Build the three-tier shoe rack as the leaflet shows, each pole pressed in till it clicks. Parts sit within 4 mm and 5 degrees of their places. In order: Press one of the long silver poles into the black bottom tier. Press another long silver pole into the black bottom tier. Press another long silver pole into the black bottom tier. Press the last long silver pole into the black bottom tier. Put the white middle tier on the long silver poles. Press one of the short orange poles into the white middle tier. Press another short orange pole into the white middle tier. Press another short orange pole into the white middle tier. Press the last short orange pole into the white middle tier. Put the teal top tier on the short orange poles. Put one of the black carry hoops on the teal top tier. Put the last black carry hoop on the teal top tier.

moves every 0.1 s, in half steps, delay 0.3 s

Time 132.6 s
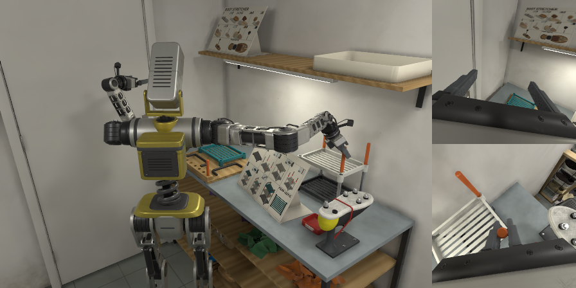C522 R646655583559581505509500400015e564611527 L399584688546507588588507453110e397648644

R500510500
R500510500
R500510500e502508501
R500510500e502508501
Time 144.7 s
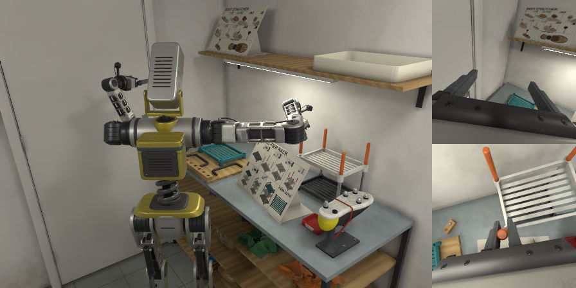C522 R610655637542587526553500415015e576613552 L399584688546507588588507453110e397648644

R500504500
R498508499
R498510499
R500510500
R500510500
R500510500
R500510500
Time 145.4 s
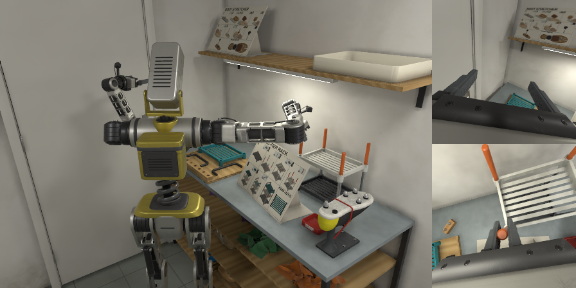C522 R610656637542587526553500415015e576612551 L399584688546507588588507453110e397648644

R500510500
R500510500
R500512500
R498512499
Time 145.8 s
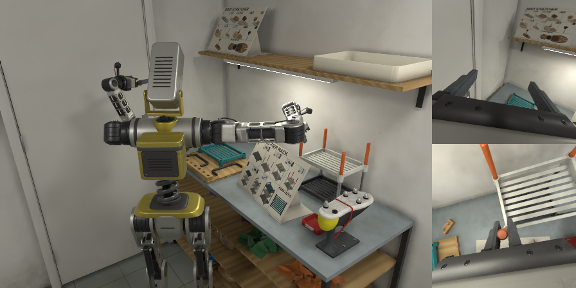C522 R610658637542587526553500415015e576612551 L399584688546507588588507453110e397648644

R498510499
R500510500
R500510500
R500510500
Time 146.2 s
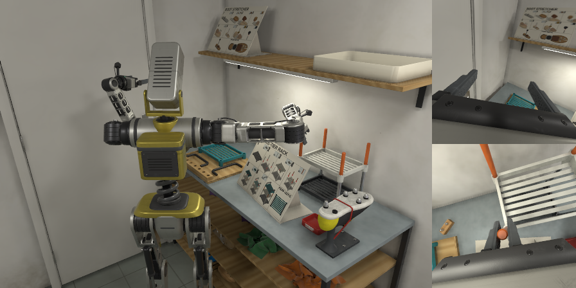C522 R610661637542587526553500415015e576612551 L399584688546507588588507453110e397648644

R500510500
R500506500
R500502500
hold
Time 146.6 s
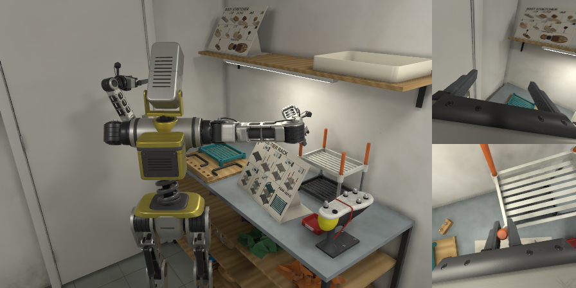C522 R610662637543587526553500415015e576612551 L399584688546507588588507453110e397648644

hold
R501500498
hold
R500500500500500500527
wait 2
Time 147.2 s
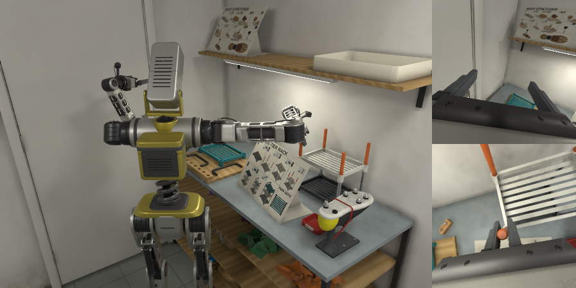C522 R610662637542587526553500415015e576612551 L399584688546507588588507453110e397648644

hold
R502496501
R500478500e500506500
R500456500500500500494e502510501
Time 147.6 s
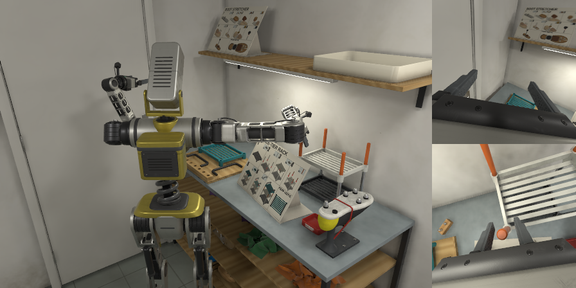C522 R610662637543587526553500415042e576612551 L399584688546507588588507453110e397648644

R499436502
R496428507
R481438526500500500500
R466450550
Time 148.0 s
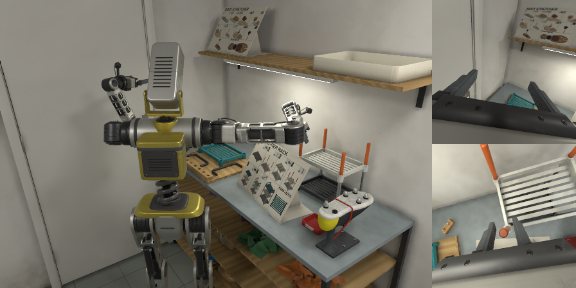C522 R610654637543586526553500415036e576613551 L399584688546507588588507453110e397648644

R450474573501500498500
R437494586
R432512589501500496500
R432526586
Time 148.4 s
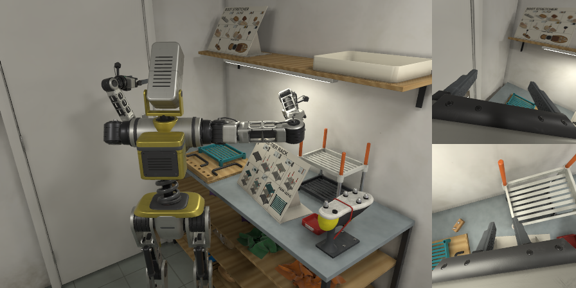C522 R605643644543586527553500415036e578614558 L399584688546507588588507453110e397648644

R431534583503498497500
R431538581
R431540578503498497500
R429542576
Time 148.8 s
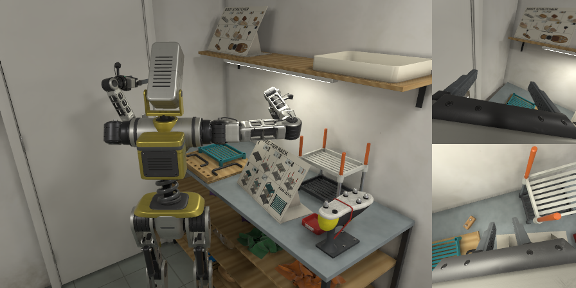C522 R591647663544585527553500415036e579618577 L399584688546507588588507453110e397648644

R426546574503500497500
R424550570503500497500
R424552564503498497500
R425556560
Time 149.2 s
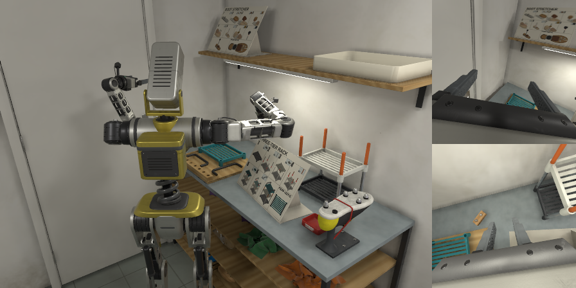C522 R574657682546584529553500415036e573624599 L399584688546507588588507453110e397648644

R423560556503498497500e455524564
R421562552
R421562546503500497500
R420566543
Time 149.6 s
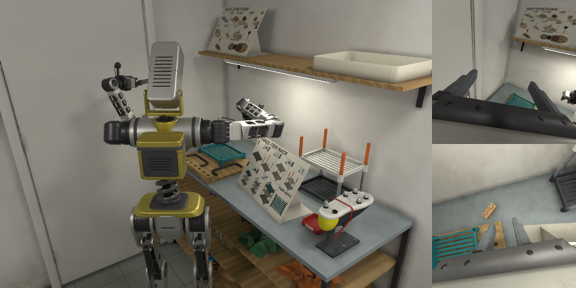C522 R558669695547583530554500416036e564630614 L399584688546507588588507453110e397648644

R420568540503498497500
R420568540
R420570538
R420570538504498498500e424528539
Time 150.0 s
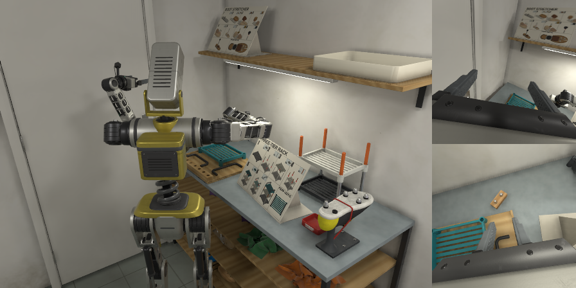C522 R543681703549582531554500416036e555635624 L399584688546507588588507453110e397648644

R425570537
R435568535
R460562529500500500500
R485550521
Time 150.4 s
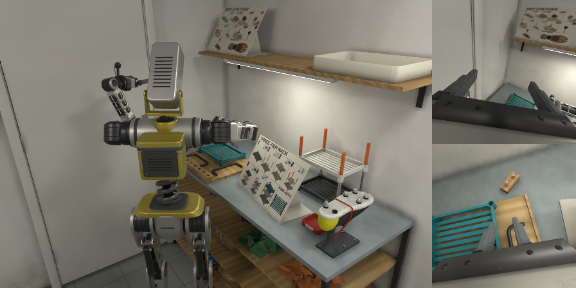C522 R526696712550580533555500416036e540643633 L399584688546507588588507454110e397648644

R500528513
R503510505
hold
hold
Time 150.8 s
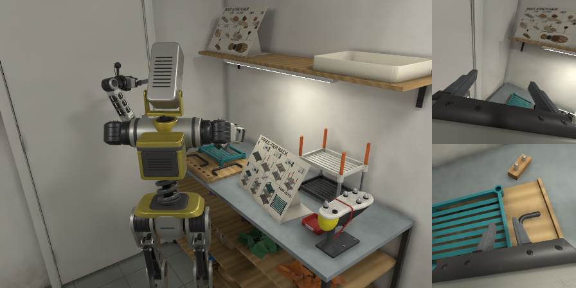C522 R519708717550580533555500416036e525648637 L399584688546507588588507453110e397648644

R500500500
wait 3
R507512504
R515524510
R521532512
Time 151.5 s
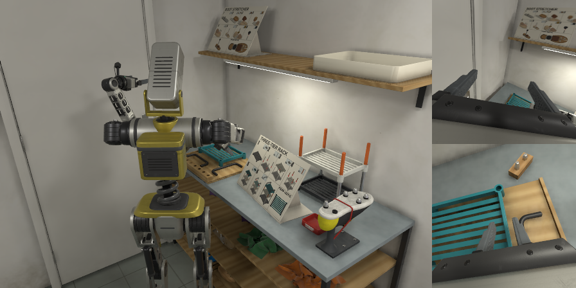C522 R519709718550580533555500416036e524648637 L399584688546507588588507453110e397648644

R521534515
R520532514
R514524511
R509514505
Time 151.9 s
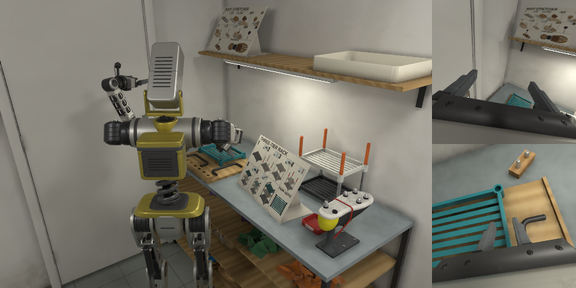C522 R522714720550580533555500416036e521649637 L399584688546507588588507453110e397648644

hold
hold
R500498500500500500464
hold
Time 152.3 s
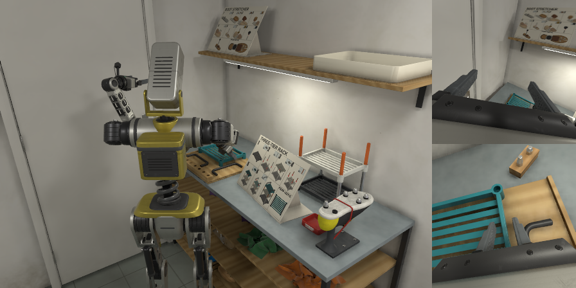C522 R525718721550580533555500416036e516650638 L399584688546507588588507453110e397648644

hold
hold
R500500500
hold
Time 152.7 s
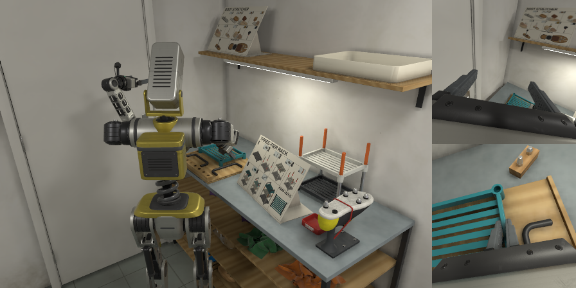C522 R525718721550580533555500416010e517650638 L399584688546507588588507453110e397648644

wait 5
R500478500
R501454498
R509426489e566472495
R518410476e585468487
R531404463e596462478
R538406454
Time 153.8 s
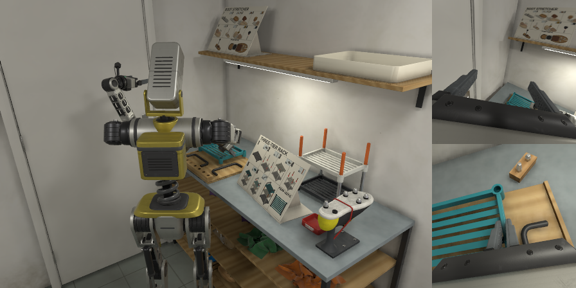C522 R525712721550580532555499417010e520649638 L399584688546507588588507453110e397648644

R543412448
R544414443
R547414443
R547414443
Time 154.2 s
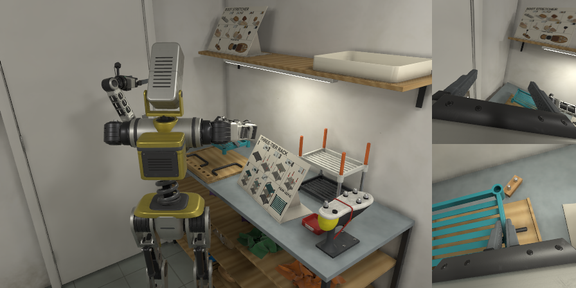C522 R532692712550580533555500417010e539642634 L399584688546507588588507453110e397648644

R547416443
R547418443e556464451
R551420441e553460448
R555420442
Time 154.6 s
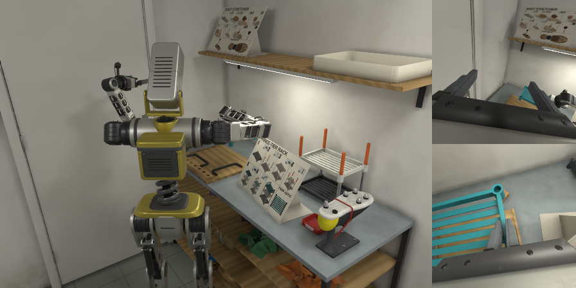C522 R541674700550580533555500417010e554635625 L399584688546507588588507453110e397648644

R561426439
R565434437
R571442436
R575450435
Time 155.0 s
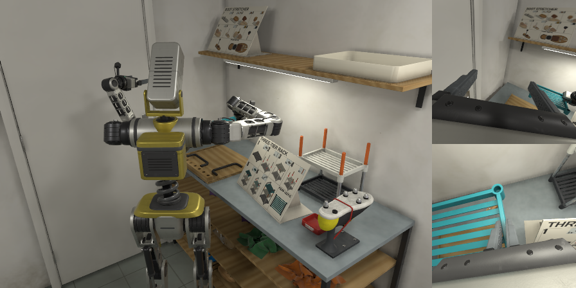C522 R553658688550580533555500417010e565628614 L399584688546507588588507453110e397648644

R579458433503502500500
R582464432
R583470431
R583474431
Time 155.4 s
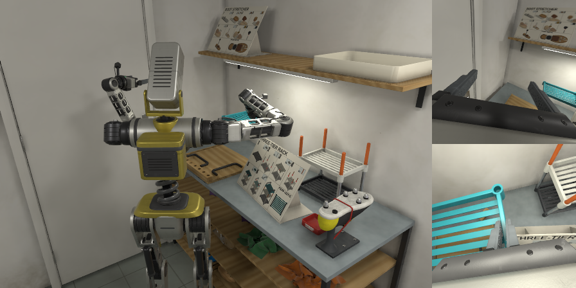C522 R568646674550580533555500417010e574622598 L399584688546507588588507453110e397648644

R583480431
R583482431502502501500
R584484429
R584488429e490492414
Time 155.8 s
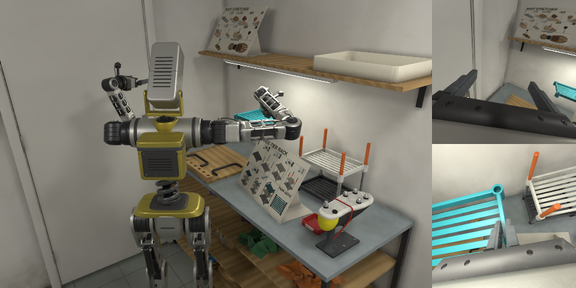C522 R585640659550580533555500416010e579618577 L399584688546507588588507453110e397648644

R585492428
R584494429
R583498428502502501500
R581502427
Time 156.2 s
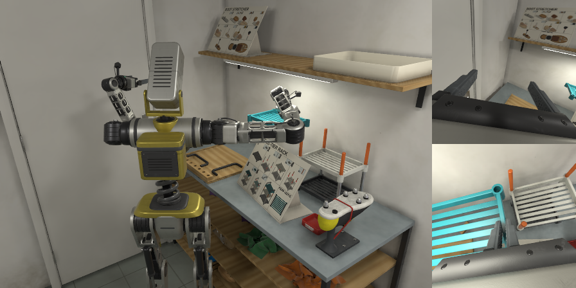C522 R603638644550580533555500416010e578614558 L399584688546507588588507453110e397648644

R584502427
R584502427503500500500
R584502429
R584498429
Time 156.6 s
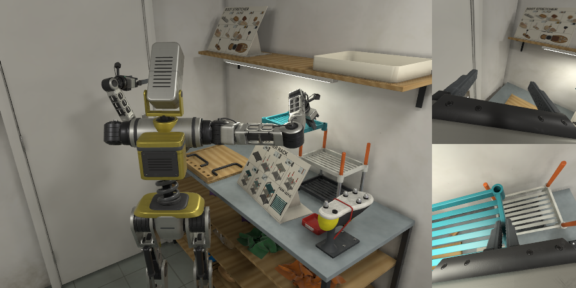C522 R623638626550580533554501416010e573613542 L399584688546507588588507453110e397648644

R586494431e500508497
R586490433e503510505
R585488438e509506518
R581490442
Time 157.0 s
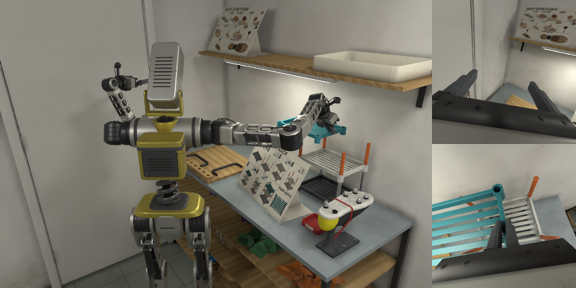C522 R639638612550580534555501416010e571613538 L399584688546507588588507453110e397648644

R565502453
R547512468
R524514483
R508510496
